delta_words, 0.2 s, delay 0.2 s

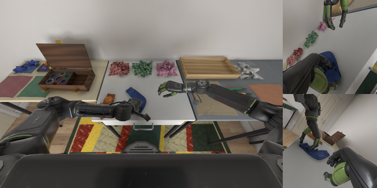R 138 511 351, -48 87 12, -85 -49 21, 24, tips 15 27 124, 21 66 125, 4 67 125, -13 67 122, -27 68 110. L -26 563 262, 1 100 1, -33 2 -94, 42, tips 15 -18 124, 21 -76 125, 4 -76 125, -13 -76 122, -27 -78 109. Base. Head 0 55. Camera 1362, 0 82 57, 100 0 0

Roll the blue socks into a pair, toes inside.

R right 0 close 1t500500500i500500500m500500500r500500500l500500500 L left 11 down 3 near 28 tipaway 1 close 1t500500500i500500500m500500500l500500500 B500500500 E499500
